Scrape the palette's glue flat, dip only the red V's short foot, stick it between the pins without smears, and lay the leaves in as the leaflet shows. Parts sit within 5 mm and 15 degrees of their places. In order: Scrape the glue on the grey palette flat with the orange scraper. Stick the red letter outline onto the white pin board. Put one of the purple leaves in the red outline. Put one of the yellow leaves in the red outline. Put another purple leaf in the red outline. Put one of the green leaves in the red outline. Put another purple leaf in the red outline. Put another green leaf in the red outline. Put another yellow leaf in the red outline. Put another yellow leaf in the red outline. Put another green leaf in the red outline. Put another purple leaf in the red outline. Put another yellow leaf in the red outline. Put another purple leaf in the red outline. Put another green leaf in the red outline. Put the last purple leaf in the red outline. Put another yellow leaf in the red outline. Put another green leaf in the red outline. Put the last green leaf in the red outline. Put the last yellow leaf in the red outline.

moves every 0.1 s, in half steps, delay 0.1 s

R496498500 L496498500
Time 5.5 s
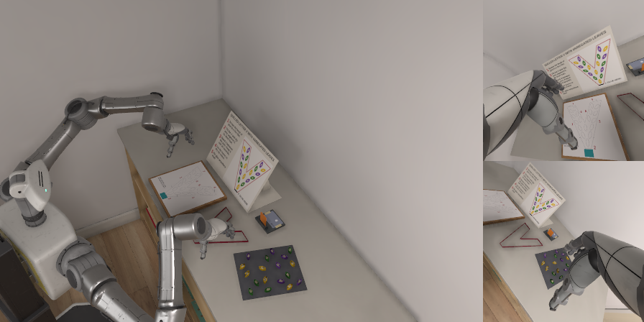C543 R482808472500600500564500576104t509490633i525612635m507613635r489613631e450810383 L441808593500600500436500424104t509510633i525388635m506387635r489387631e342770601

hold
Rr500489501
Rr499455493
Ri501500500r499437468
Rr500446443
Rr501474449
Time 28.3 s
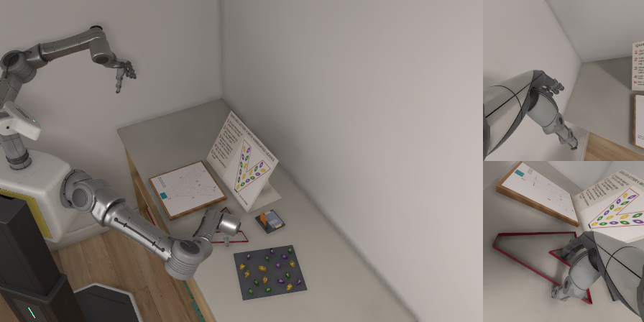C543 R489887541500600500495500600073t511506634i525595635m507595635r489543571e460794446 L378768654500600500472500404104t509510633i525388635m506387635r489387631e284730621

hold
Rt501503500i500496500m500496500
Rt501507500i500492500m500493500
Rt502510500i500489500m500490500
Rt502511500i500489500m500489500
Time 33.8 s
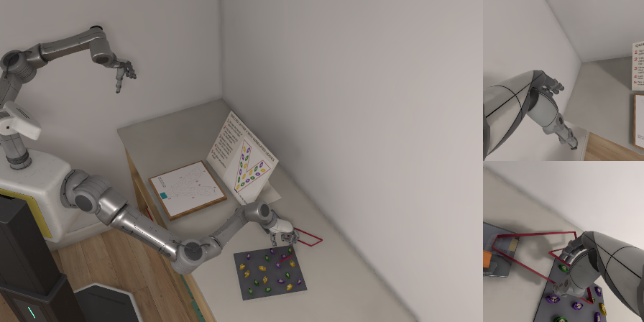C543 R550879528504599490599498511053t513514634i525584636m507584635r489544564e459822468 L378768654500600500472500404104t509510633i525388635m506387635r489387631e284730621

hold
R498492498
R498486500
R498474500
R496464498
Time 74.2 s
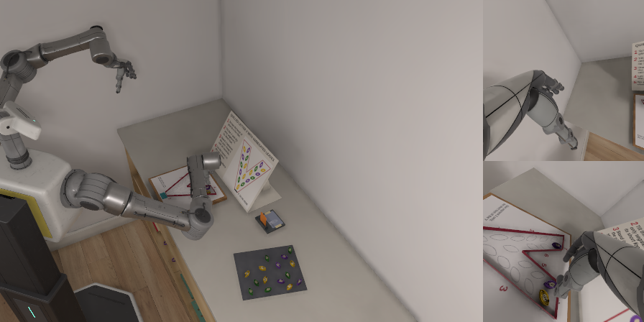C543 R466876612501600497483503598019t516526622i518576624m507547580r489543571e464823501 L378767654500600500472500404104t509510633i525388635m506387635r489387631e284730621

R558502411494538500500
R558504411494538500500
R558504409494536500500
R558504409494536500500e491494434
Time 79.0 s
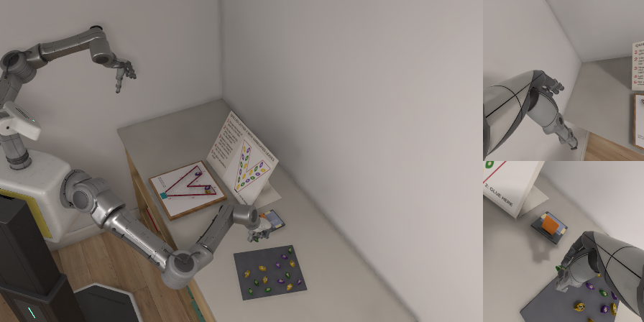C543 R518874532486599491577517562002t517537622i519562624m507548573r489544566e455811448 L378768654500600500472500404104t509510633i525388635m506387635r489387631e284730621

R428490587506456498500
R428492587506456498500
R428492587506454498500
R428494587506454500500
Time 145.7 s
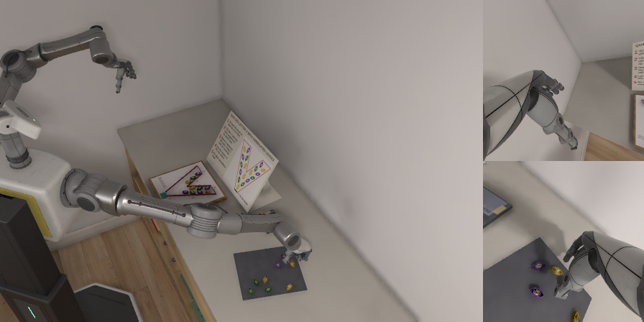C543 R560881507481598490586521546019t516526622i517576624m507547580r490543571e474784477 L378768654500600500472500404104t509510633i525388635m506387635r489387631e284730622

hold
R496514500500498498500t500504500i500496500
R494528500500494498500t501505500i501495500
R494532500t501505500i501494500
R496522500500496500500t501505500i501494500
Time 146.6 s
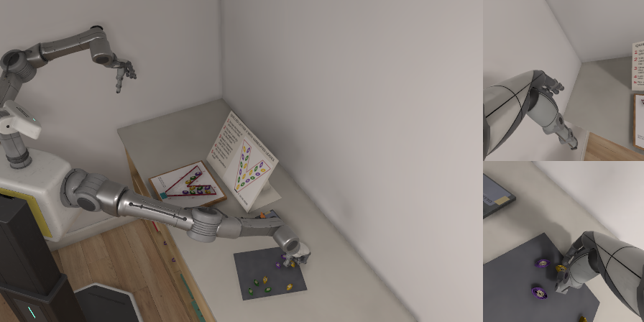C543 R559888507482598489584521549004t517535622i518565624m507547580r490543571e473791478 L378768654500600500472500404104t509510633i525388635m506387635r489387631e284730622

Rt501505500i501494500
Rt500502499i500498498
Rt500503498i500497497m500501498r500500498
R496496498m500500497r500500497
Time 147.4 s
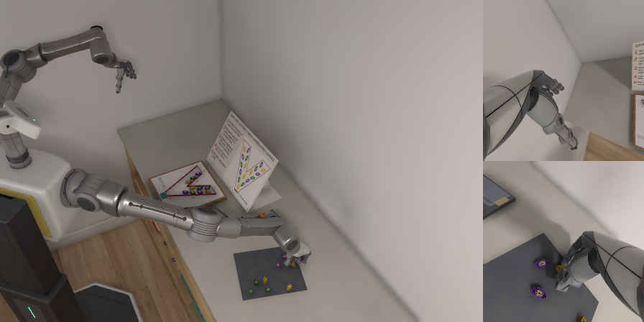C543 R560887507482598489584521549001t517537622i519562623m507547576r490543567e473789478 L378768654500600500472500404104t509510633i525388635m506387635r489387631e284730622

R484456514500492498500
R467452531502482498500
R449456553502470498500
R433464573502462498500
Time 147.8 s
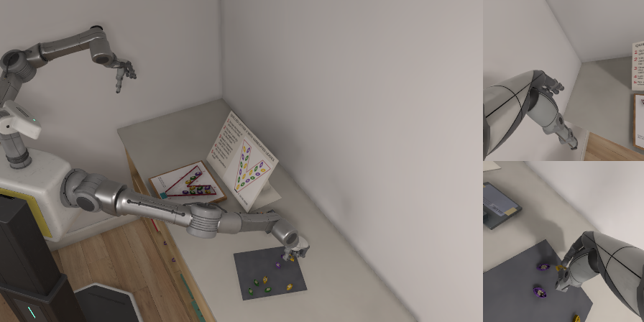C543 R556878512484598488580520556001t517537622i519562624m507547574r490544566e473776474 L378768654500600500472500404104t509510633i525388635m506387635r489387631e284730622

R424472585504456498500
R424478587504454498500
R424484587504454500500
R424486587504454500500
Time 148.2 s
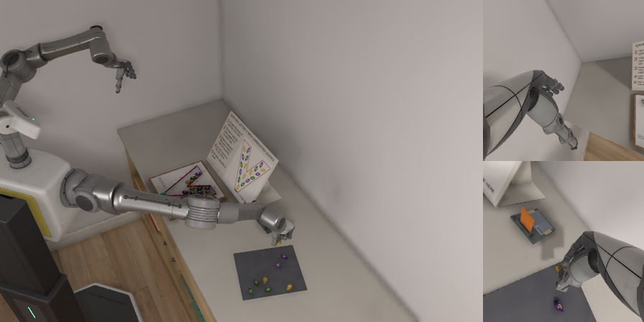C543 R541874528491598485559517579001t517537622i519562624m507547574r490544566e473768473 L378768654500600500472500404104t509510633i525388635m506387635r489387631e284730622

R422488587506454500500e504502512
R422490587506454500500
R422492587506454500500
R424492587504454500500
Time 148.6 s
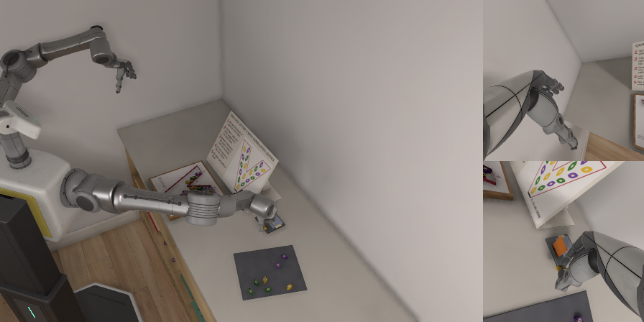C543 R526872546496599486531515594001t517537622i519562624m507547574r490544566e474768475 L378768654500600500472500404104t509510633i525388635m506387635r489387631e284730622

R424494587504454500500
R424494587506454500500
R422494585506454500500
R424494585506454502500
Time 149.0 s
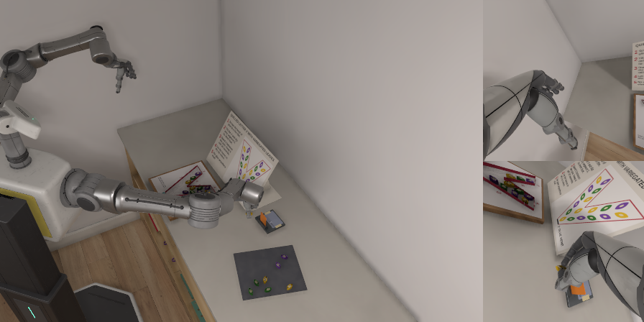C543 R510871564501599488498512599001t517537622i519562624m507547574r490544566e475775479 L378768654500600500472500404104t509510633i525388635m506387635r489387631e284730622

R424496585504454502500
R424498585504454502500
R424498585504454502500e503556564
R426498583504454502500
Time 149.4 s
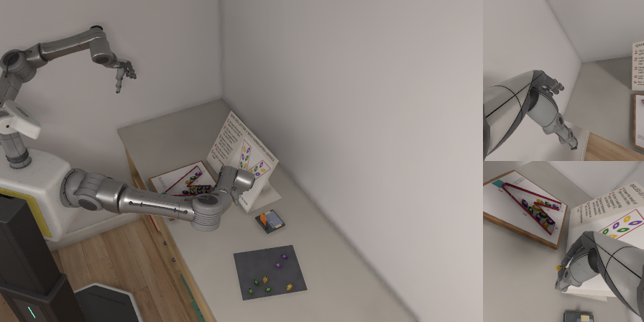C543 R495871582503600492465509593001t517537622i519562624m507547574r490544566e475787489 L378768654500600500472500404104t509510633i525388635m506387635r489387631e284730622

R426498585504454502500
R424500583504456502500
R424500583504456504500
R426500583504454504500
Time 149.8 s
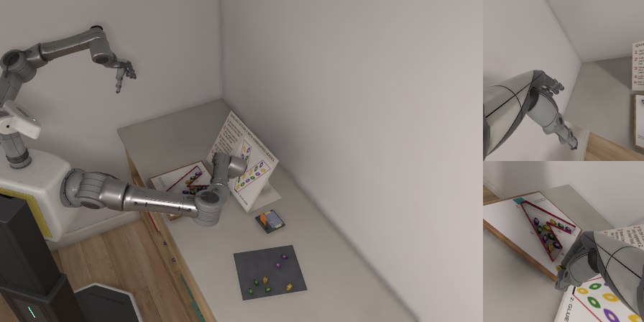C543 R479872600504600496436506577001t517537622i519562624m507547574r490544566e474798505 L378768654500600500472500404104t509510633i525388635m506387635r489387631e284730621

R426502585504454502500
R426502585502456502500
R426502585502456502500
R426504583502456502500
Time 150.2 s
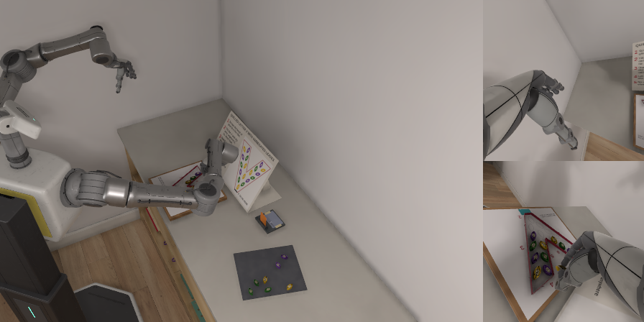C543 R464873617502600499414503552001t517537622i519562624m507547574r490544566e467806527 L378768654500600500472500404104t509510633i525388635m506387635r489387631e284729621

R429508581502456504500e444512627
R433512575502458504500
R447514557502468502500
R463516535500480500500
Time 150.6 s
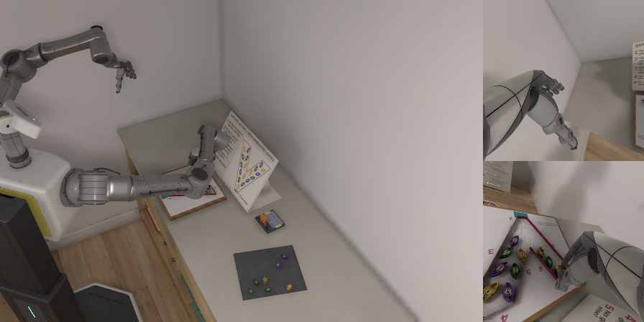C543 R450875634499600500403499523001t517537622i519562624m507547574r490544566e456808550 L378768654500600500472500404104t509510633i525388635m506387635r489387631e284729621

R482510516500490498500
Ri500498500
hold
hold
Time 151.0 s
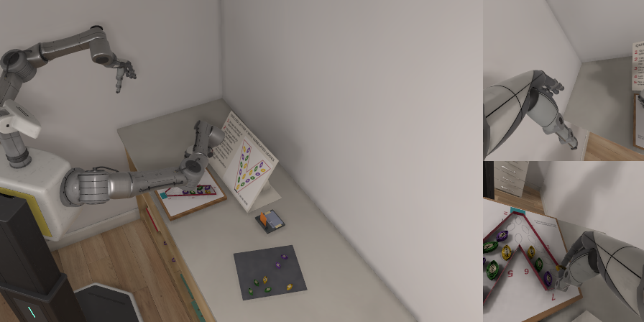C543 R446877637499600500401499516001t517537622i519562624m507547574r490544566e453808554 L378768654500600500472500404104t509510633i525388635m506387635r489387631e284729621

R498502496
R496510496500502498500
R496516496
R496518496
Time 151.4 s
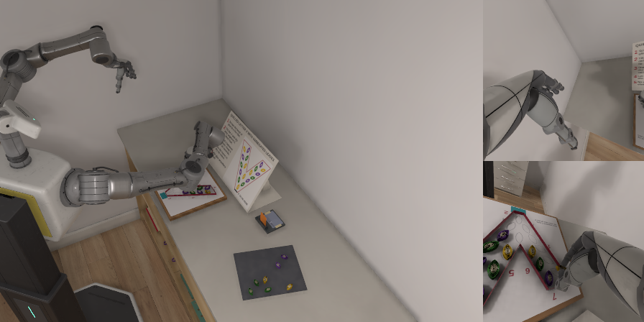C543 R446879637500600500401500517001t517537622i519562624m507547574r490544566e452809554 L378768654500600500472500404104t509510633i525388635m506387635r489387631e284729621

R496514498500500500500
R496508498
R498502498
hold
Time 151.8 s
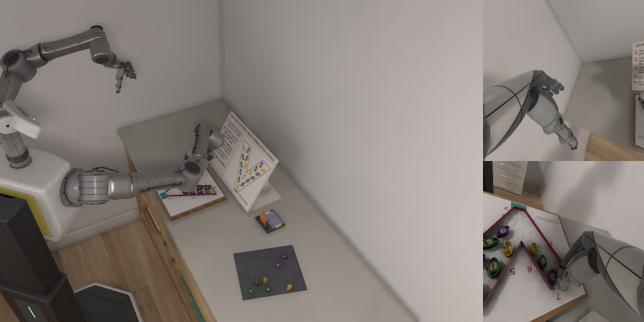C543 R446882637500600500401500517001t517537622i519562624m507547574r490544566e451810554 L378768654500600500472500404104t509510633i525388635m506387635r489387631e284729621

hold
R496496498
hold
Rt500501500i500499500
R498494498t500499500i500501500
R498490498
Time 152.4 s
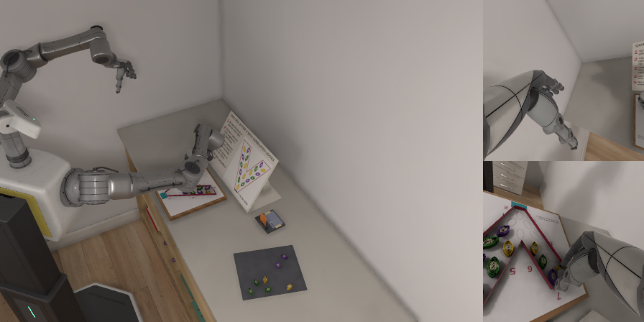C543 R446882637500600500401500517001t517537622i519563625m507547574r490544566e451810554 L378768654500600500472500404104t509510633i525388635m506387635r489387631e284729621

R496484498t500499500i500501500
R496476498t500498500i500502500
R500470494500502500500t499495500i499506500m500500502r500499502
R512468478500506502500t499492500i499508499m500499503r500499504
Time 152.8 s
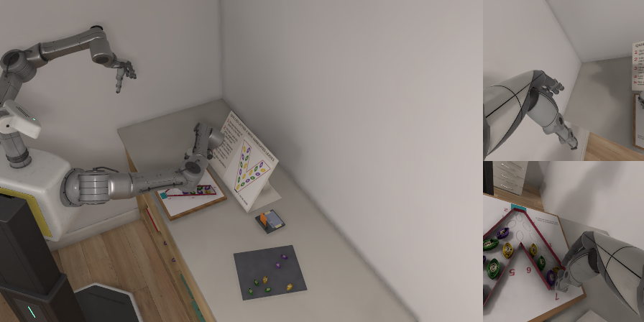C543 R446879637500600500401500517004t517535622i519564624m507547574r490544566e453809553 L378768654500600500472500404104t509510633i525388635m506387635r489387631e284729621

R531470459502514504500t498490500i498510499m500499504r500499504
R551472437504522504500t499493500i499507499m500500502r500500503
R563476419504528504500t500497500m500501503r500500502e554486401
R570480411504532504500i500501500
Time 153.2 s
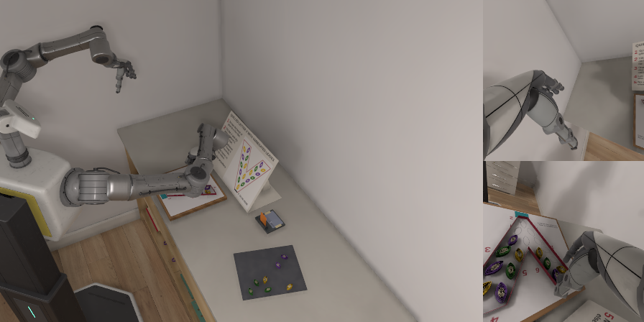C543 R455873628498600502404498529019t516526622i517575623m507546578r490543570e463807536 L378768654500600500472500404104t509510633i525388635m506387635r489387631e284729621

R572484411504532504500
R570488411504532502500
R572490411502534500500
R570490411502534500500
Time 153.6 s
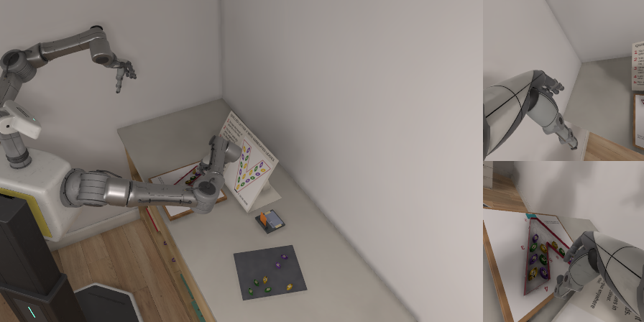C543 R470871610498600505414495550019t516526622i517575623m507547580r490543571e472802513 L378768654500600500472500404104t509510633i525388635m506387635r489387631e284729621

R570492411502534500500e516466412
R570494409500534500500e511460418
R570496411498534498500e507460428
R570498411498534498500e503464434
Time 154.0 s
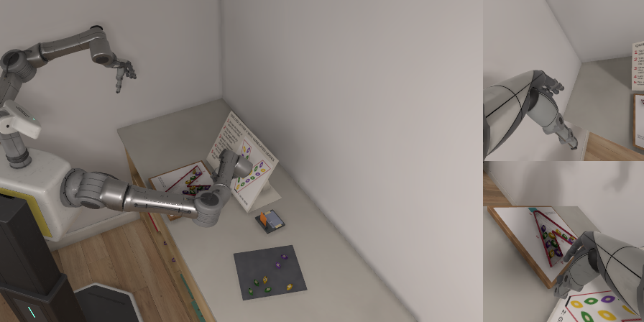C543 R486869592499600506429495570019t516526622i517575623m507547580r490543571e475793494 L378768654500600500472500404104t509510633i525388635m506387635r489387631e284730622

R570498411498536498500e499464436
R570500411498536498500e499464446
R570502413496536498500
R570502413494536498500
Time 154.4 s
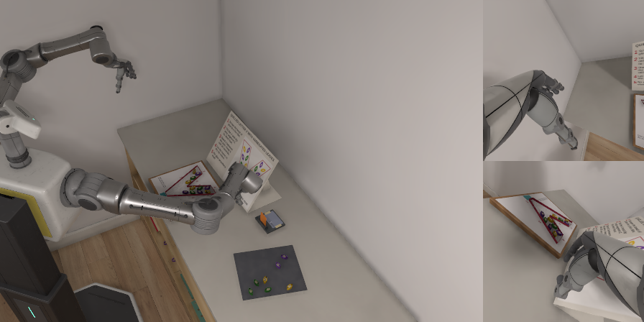C543 R501870574502600504449497586019t516526622i517575623m507547580r490543571e475785481 L378768654500600500472500404104t509510633i525388635m506387635r489387631e284730621

R570504413494536498500
R568506413494538498500
R570506413492538498500
R568508413490538498500
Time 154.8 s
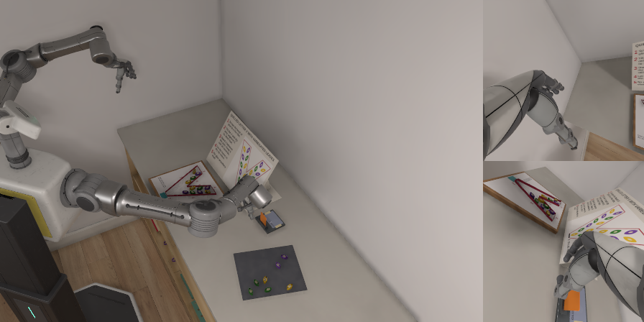C543 R517871556503600499475502597019t516526622i517575623m507547580r490543571e473779474 L378768654500600500472500404104t509510633i525388635m506387635r489387631e284730622

R568508415490536498500e498490492
R566512415490536500500e500496500
R566512415490536502500
R566514417490538502500
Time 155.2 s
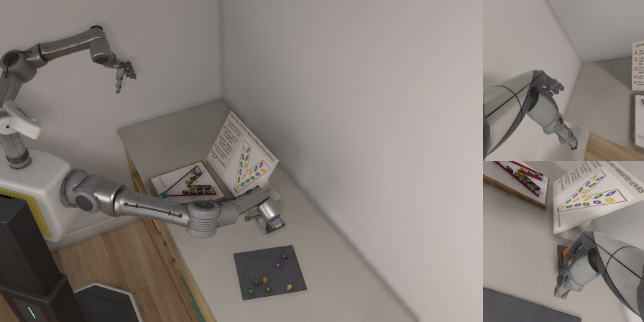C543 R532874538502600492501508600019t516526622i517575623m507547580r490543571e473777472 L378767654500600500472500404104t509510633i525388635m506387635r489387631e284730622

R563516419488538502500
R561520423488536504500
R555520431488532504500
R543522445490526504500
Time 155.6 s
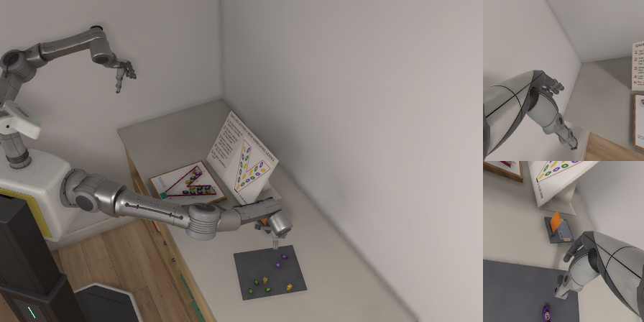C543 R546878522495599484527516595019t516526622i517575623m507547580r490543571e473784475 L378768654500600500472500404104t509510633i525388635m506387635r489387631e284730622

R529518463492518502500
R512510480
hold
hold
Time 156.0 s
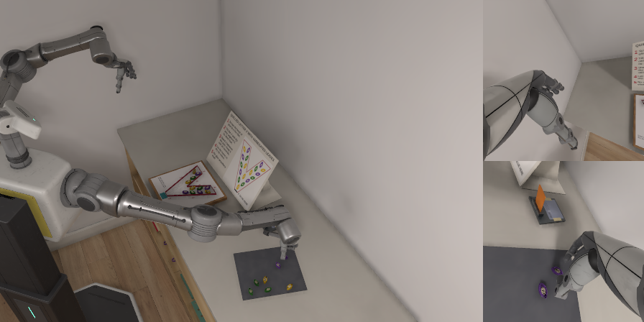C543 R552881515492598481536521591019t516526622i517575623m507547580r490543571e473789478 L378768654500600500472500404104t509510633i525388635m506387635r489387631e284730622

hold
hold
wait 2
R494496500
hold
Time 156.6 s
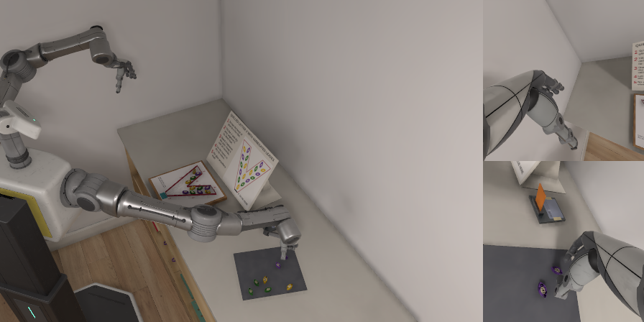C543 R552882515492598481536521591019t516526622i517575623m507547580r490543571e473789478 L378768654500600500472500404104t509510633i525388635m506387635r489387631e284730622

hold
hold
hold
R496514500t500503500i500497500
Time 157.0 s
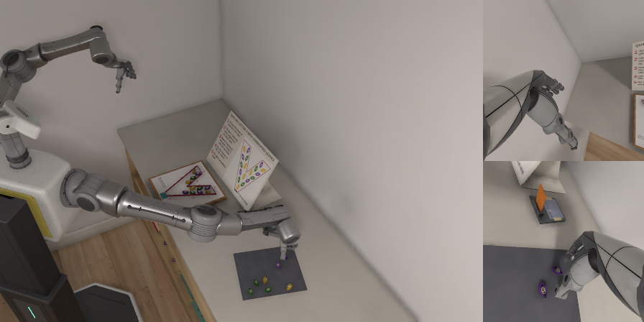C543 R552881515492598481536521591019t516526622i517575623m507547580r490543571e473789478 L378768654500600500472500404104t509510633i525388635m506387635r489387631e284730622

R496528500t501505500i501495500
R494532500500498500500
R496522500t501505500i501495500
R496510500t501505500i500495500
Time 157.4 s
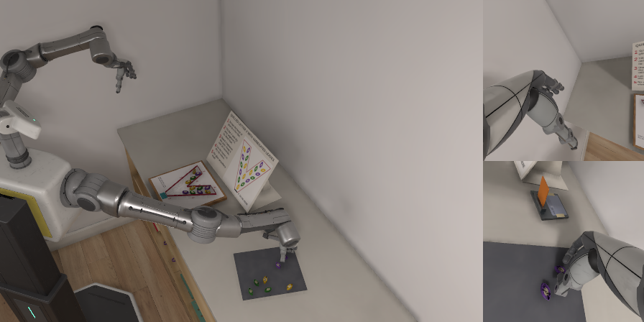C543 R551888516492598481535521591011t516531622i518570623m507547580r490543571e473795481 L378768654500600500472500404104t509510633i525388635m506387635r489387631e284730622

hold
Rt501505500i500495500
Rt501505500i501495500
Ri501495500
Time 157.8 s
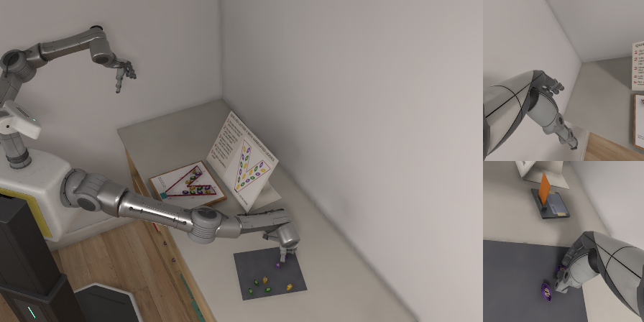C543 R551888516492598480535521591003t517537622i519565624m507547580r490543571e473795481 L378768654500600500472500404104t509510633i525388635m506387635r489387631e284730622

Rt501504500i501495500
Rt500502499i500498499
R496496498t500503499i500498498m500500498r500500498
R496492498m500500497r500500497
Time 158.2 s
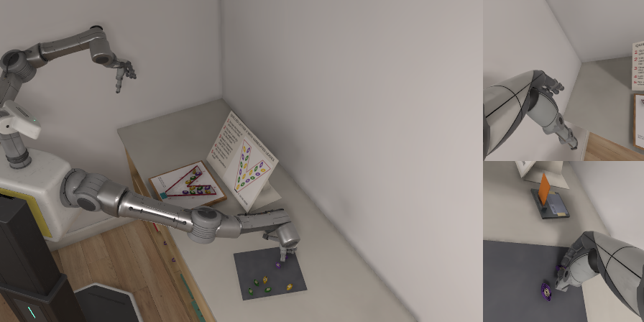C543 R551888516492598480535521591001t518538622i519563624m507547579r490543571e473795481 L378768654500600500472500404104t509510633i525388635m506387635r489387631e284730622

R496488498m500500496r500500497
R496476498m500500497r500500497
R494466500
R488460504502494500500m500500498r500501498
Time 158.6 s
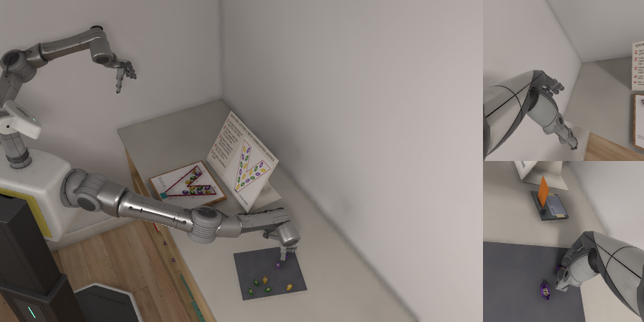C543 R552884516492598480535521591001t518538622i519563623m507547575r490543567e473791479 L378768654500600500472500404104t509510633i525388635m506387635r489387631e284730622

R476462510502488500500
R460466523504478500500e504464484
R445472535504470502500e500464486
R435480547506464502500e502472494
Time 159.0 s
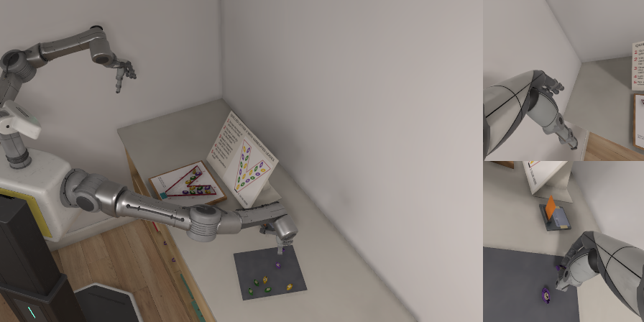C543 R545878520495598481522519596001t518538622i519563623m507547574r490544566e473782474 L378768654500600500472500404104t509510633i525388635m506387635r489387631e284730622

R431484553506462502500e500484494
R429488557506462502500e500490498
R427490561506462502500
R427492567506464504500
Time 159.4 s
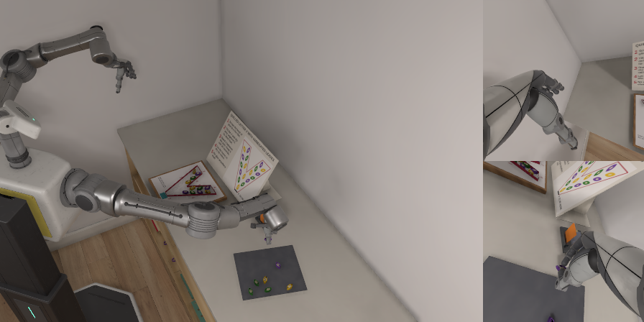C543 R530876532499599484495516599001t518538622i519563623m507547574r490544566e473777472 L378767654500600500472500404104t509510633i525388635m506387635r489387631e284729622

R425494569504464504500
R423494573504462502500
R421494575506462502500
R421494577506464504500e506524526
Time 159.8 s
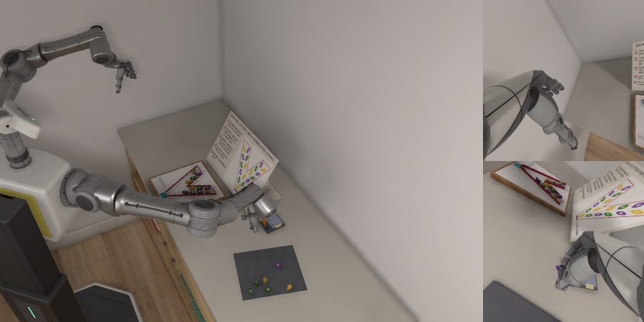C543 R515875547502599487469513594001t518538622i519563623m507547574r490544566e474778475 L378768654500600500472500404104t509510633i525388635m506387635r489387631e284729622

R421496577504464504500e505526532
R423496581504464502500
R423496581506466502500
R423496581506466502500
